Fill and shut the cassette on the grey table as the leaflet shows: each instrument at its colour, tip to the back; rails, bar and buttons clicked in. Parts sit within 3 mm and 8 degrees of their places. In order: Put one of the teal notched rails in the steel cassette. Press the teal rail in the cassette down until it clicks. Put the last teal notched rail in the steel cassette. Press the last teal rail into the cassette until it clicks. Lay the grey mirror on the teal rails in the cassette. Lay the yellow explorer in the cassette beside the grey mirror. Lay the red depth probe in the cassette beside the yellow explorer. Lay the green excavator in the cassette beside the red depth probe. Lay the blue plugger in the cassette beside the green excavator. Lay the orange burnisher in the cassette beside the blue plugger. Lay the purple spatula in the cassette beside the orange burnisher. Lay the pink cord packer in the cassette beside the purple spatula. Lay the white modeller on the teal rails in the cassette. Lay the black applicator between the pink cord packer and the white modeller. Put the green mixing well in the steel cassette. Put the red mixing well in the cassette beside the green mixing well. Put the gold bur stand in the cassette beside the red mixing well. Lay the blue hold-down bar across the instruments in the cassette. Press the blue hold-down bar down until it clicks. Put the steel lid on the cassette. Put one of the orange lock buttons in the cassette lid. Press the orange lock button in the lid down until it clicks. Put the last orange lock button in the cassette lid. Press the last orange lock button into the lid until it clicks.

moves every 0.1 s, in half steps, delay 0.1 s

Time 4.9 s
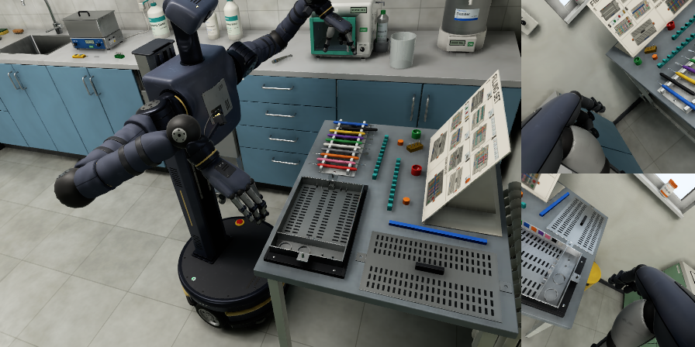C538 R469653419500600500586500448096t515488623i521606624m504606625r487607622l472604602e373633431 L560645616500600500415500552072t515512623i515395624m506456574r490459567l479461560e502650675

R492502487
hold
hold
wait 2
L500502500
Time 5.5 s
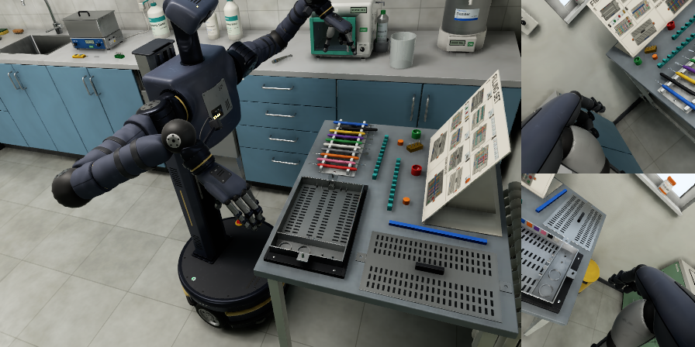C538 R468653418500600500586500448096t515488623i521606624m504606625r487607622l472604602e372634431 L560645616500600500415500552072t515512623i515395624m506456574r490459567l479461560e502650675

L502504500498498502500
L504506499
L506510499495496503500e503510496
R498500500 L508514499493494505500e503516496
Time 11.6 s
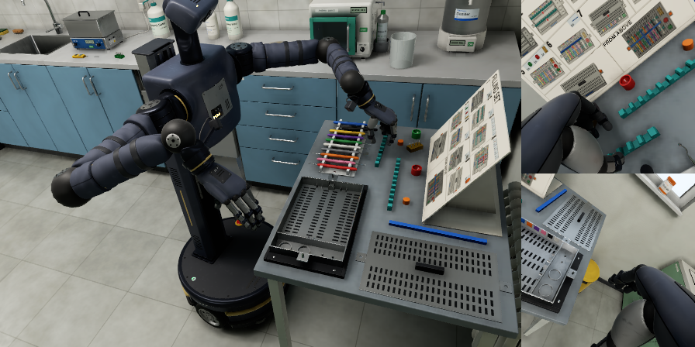C538 R468653418500600500586500448096t515488623i521606624m504606625r487607622l472604602e372633431 L578687520500600500408500540019t515478624i516431625m506456574r490459567l479461560e548642611

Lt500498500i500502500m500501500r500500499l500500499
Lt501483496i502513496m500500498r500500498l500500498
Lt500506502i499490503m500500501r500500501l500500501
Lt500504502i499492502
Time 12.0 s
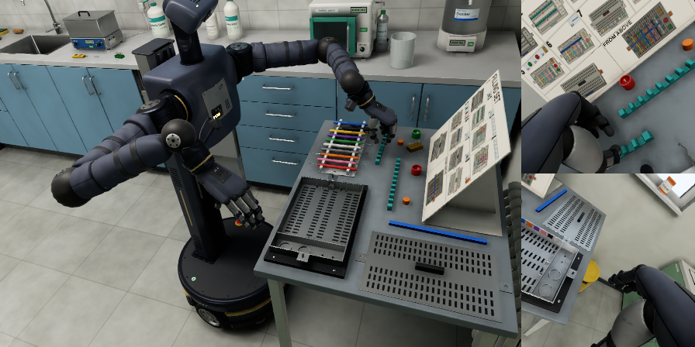C538 R468653418500600500586500448096t515488623i521606624m504606625r487607622l472604602e372633431 L578687520500600500408500540005t516469623i516441624m506457573r490459565l479461558e548642611

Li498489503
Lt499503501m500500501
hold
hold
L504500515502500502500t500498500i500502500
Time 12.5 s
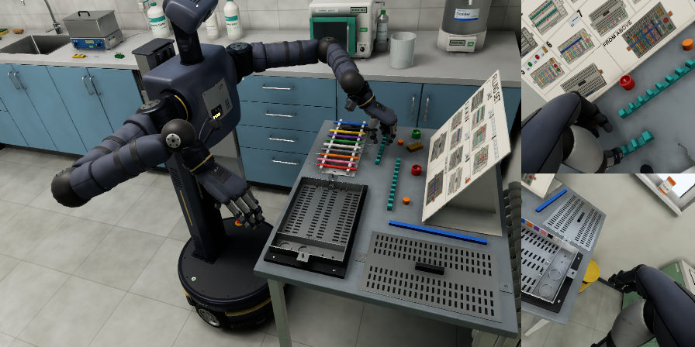C538 R468653418500600500586500448096t515488623i521606624m504606625r487607622l472604602e372633431 L578687520500600500408500540013t515473625i515434625m506456574r490459566l478461559e548642611

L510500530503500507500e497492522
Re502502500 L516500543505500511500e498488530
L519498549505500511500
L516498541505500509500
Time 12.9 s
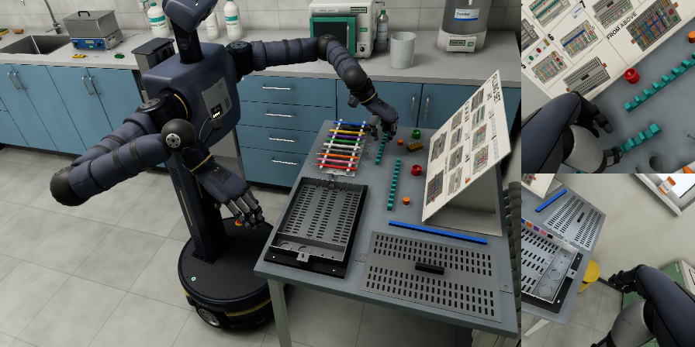C538 R468653418500600500586500448096t515488623i521606624m504606625r487607622l472604602e372634431 L580687527494600503409494540010t515471625i515435625m506456574r490459566l478461559e547640617

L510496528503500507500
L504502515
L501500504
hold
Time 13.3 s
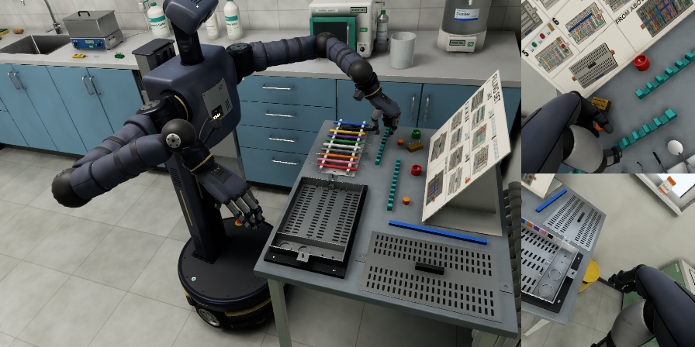C538 R468653418500600500586500448096t515488623i521606624m504606625r487607622l472604602e372634431 L582687532491599504409490540010t515471625i515435625m506456574r490459566l478461559e546640620

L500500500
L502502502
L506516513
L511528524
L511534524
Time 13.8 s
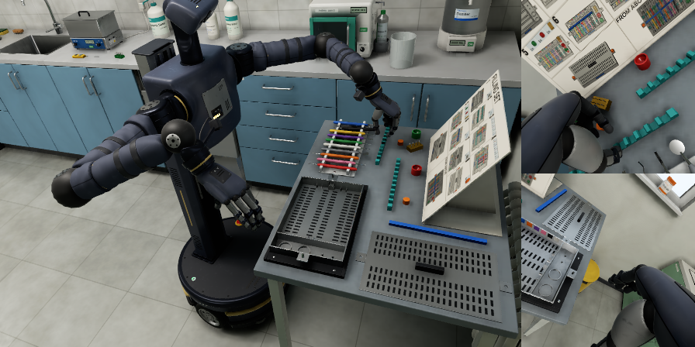C538 R468653417500600500586500448096t515488623i521606624m504606625r487607622l472604602e372634431 L582688534491599505409490540010t515471625i515435625m506456574r490459566l478461559e546640621

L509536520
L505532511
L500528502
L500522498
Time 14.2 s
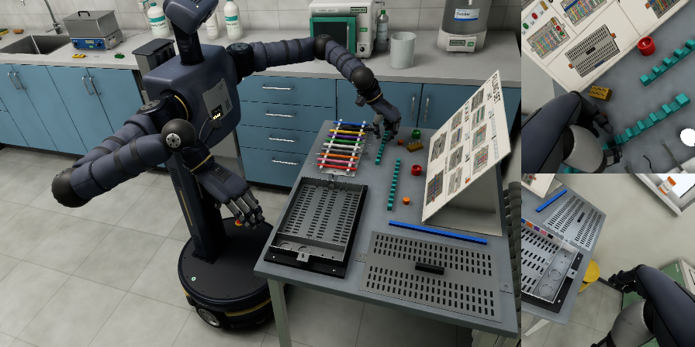C538 R468653418500600500586500448096t515488623i521606624m504606625r487607622l472604602e372634431 L584696538490599505409489540010t515471625i515435625m506456574r490459566l478461559e545644624

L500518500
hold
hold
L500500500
